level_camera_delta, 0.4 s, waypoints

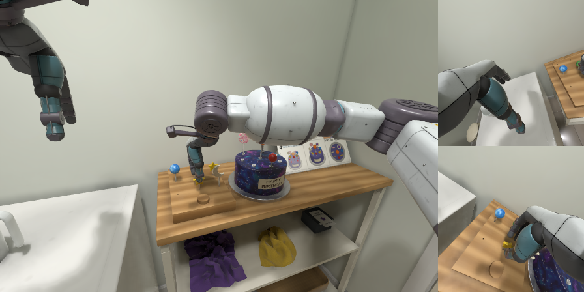R -73 294 516, 0 100 0, -31 1 95, 31, tips 21 33 153, 30 84 154, 5 84 155. L -306 75 326, 0 100 0, 57 0 -82, 119, tips 21 14 152, 30 -130 154, 6 -130 154. Camera 397, 0 35 94, 100 0 0

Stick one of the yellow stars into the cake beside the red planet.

R500517501500500500486t501507500i500493500m501494500 L500500500
